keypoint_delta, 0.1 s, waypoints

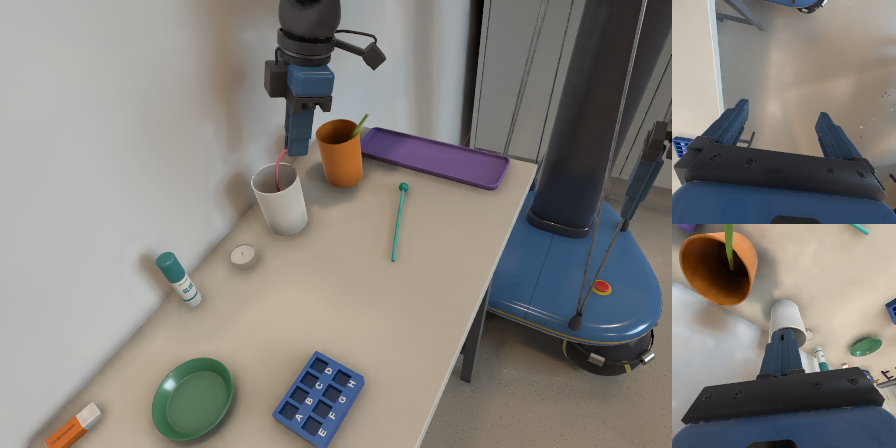R -107 358 502, -28 96 -10, 35 0 -94, 4. L 293 336 284, 0 100 0, 86 0 -51, 94. Camera 1294, -10 72 69, 99 14 0

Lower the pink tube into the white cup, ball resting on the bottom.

R500515501502501495499501503 L500500500
